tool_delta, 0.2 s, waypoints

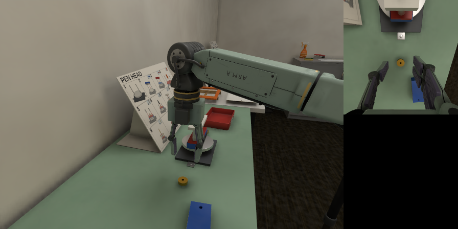R 33 290 444, 0 100 0, 94 0 -34, 56. Camera 1186, -1 38 92, 100 2 0

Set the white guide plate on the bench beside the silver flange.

R537500463500500500500
